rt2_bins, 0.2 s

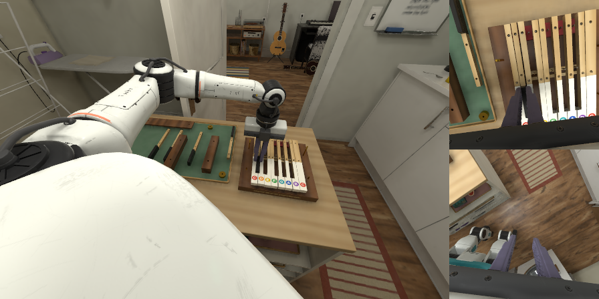R 310 -290 1075, 0 1 -100, -1 -100 -1, 40. L 511 299 883, 0 0 -100, 61 -79 0, 10. Base. Head 48 44. Camera 124 61 1349, 48 53 -70, 75 -67 0

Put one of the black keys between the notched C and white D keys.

0 128 128 128 128 128 128 176 128 128 128 128 128 128 205 128 128 128 128 128
